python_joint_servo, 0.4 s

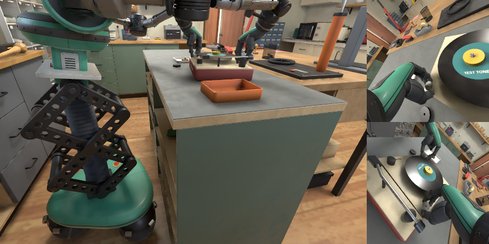R joints 95 38 -81 43 120 -87 -81, 622 -273 930, -2 0 -100, 7 100 0, 16, tips 18 32 124, 27 64 127, 6 63 123, -10 43 56, -22 42 51. L joints 82 13 -73 94 36 -108 90, 534 -20 929, 0 1 -100, -92 -40 0, 18, tips 15 -29 124, 23 -61 125, 7 -62 125, -10 -42 56, -22 -42 51. Torso joints 213. Base. Camera 18 -861 1057, 42 78 -47, 88 -47 1
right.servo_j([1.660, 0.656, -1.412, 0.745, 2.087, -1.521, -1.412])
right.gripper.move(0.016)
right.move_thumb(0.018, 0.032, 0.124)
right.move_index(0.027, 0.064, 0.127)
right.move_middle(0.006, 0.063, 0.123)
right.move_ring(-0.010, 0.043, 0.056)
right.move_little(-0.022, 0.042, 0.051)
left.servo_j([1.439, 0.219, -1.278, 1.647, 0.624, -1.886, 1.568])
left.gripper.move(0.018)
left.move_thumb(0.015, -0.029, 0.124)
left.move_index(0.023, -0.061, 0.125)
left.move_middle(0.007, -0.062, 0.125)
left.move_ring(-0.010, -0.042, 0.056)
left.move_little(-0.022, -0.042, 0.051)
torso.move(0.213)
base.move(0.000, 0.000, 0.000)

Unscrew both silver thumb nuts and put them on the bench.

right.servo_j([1.652, 0.700, -1.408, 0.813, 2.080, -1.467, -1.355])
right.gripper.move(0.017)
right.move_thumb(0.018, 0.031, 0.124)
right.move_index(0.027, 0.065, 0.127)
right.move_middle(0.006, 0.064, 0.123)
right.move_ring(-0.011, 0.043, 0.056)
left.servo_j([1.438, 0.231, -1.276, 1.657, 0.635, -1.851, 1.523])
left.gripper.move(0.019)
left.move_thumb(0.015, -0.028, 0.124)
left.move_index(0.023, -0.062, 0.125)
left.move_middle(0.006, -0.063, 0.125)
left.move_ring(-0.011, -0.042, 0.056)
base.move(0.000, 0.000, 0.001)
